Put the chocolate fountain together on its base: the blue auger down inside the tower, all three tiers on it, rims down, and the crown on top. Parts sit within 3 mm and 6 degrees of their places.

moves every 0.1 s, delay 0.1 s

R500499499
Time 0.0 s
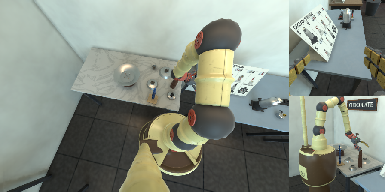C569 R614687349589546501501501400132e550558311

R494500502500497501500
R484502506499492503500
R476503509498488505500
R471503511498485506500
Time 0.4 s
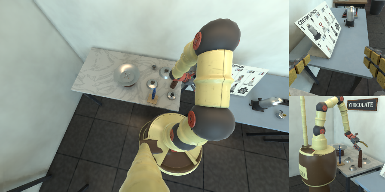C569 R609688351587548508509500400132e548557310

R471504511498484507500
R472504511497483507500
R474504510497483508500
R476504510497483508500
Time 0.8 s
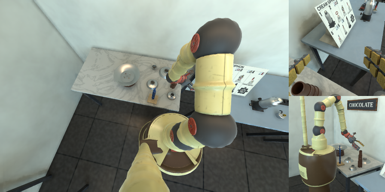C569 R595691357577558528536498407132e544552303

R477505511496484508500
R477506511496484508500
R476507512496483508500
R477508512496483508500
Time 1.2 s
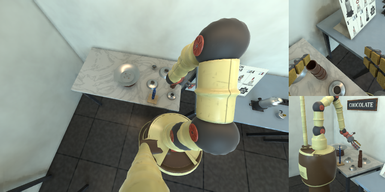C569 R586693362564566540555497416132e543550299

R477511514495483508500
R478514517495484508500
R483518519496485507500
R489521520496488506500
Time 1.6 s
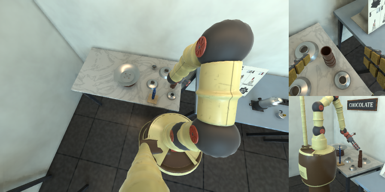C569 R576699369546575548574498432132e545549298

R496521516497492505500
R503516512499496503500
R505510505
R504503501
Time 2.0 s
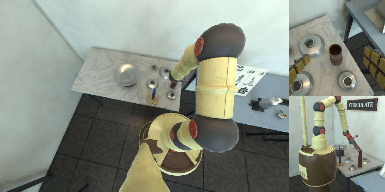C569 R574708375537579549580499440132e547555303

hold
hold
hold
hold
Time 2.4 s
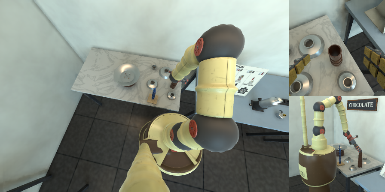C569 R575708375537579549580500440132e548556304

hold
R501497499
hold
R501498498
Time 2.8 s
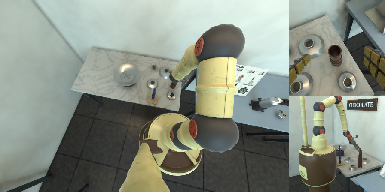C569 R575708375537579549580500440132e548556303

hold
hold
R500508504500500500460
R500517508501500500460
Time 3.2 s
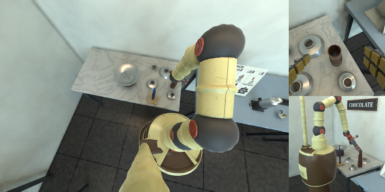C569 R575708376537579549580500440132e548556303

R503518509501500500460
R505513507
R504506503
R502500499500500500460
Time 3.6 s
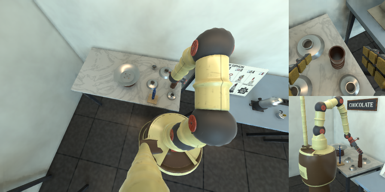C569 R576716379537579549580500440123e549563309

R500498498500500500460
R500498499500500500460
R500499499500500500460
R501499499500500500460
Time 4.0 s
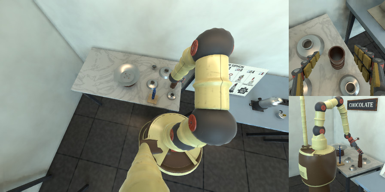C569 R576716379537579549580500440087e549563310

R501499499500500500460
R501498499500500500460
R500498499500500500460
R500498499500500500460
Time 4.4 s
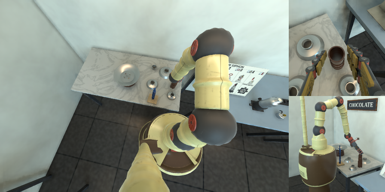C569 R576716379537579549580500440051e549563310

R500499499500500500460
R501499499500500500463
hold
hold
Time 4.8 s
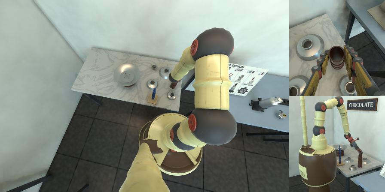C569 R576716379537579549580500440037e549563310

hold
hold
R499489499500499500500
R495478500
R484469503501497500500
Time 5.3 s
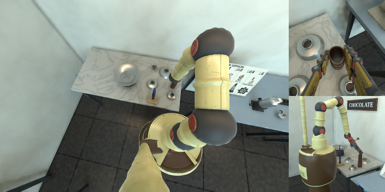C569 R576715379537579549580499441037e549562309

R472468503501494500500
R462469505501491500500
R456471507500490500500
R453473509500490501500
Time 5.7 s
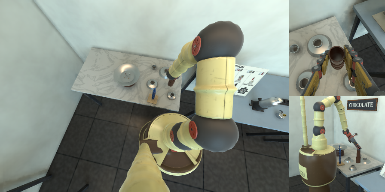C569 R565702381533579552585500447037e544552301

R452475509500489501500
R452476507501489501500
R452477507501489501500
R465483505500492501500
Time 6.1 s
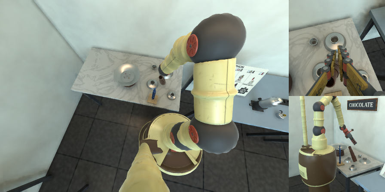C569 R541691384523579557593500463000e535544294

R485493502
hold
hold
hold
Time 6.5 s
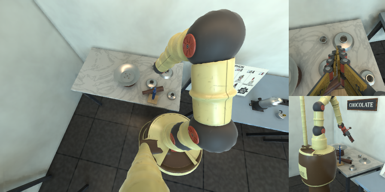C569 R535688386520579558594500467000e534543294

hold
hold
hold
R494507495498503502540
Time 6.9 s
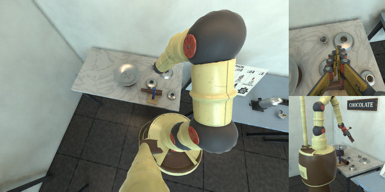C569 R535688386520579558595500467000e534543294

R487516491497507505540
R481521490496512507540
R480522489496515508540
R482521489496515509540
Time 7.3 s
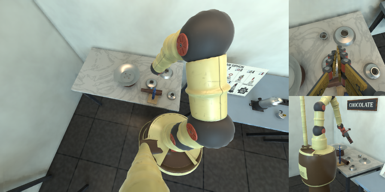C569 R530694383520582553590505458004e530545299

R485518489496516509540
R486516490496516509540
R487515491496516509540
R487515492496516508540
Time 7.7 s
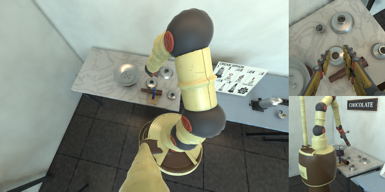C569 R522703379521588542576512437038e525549305

R488514492496517508539
R488514492497517508500
R488513492497516508500
R488512492496516508500
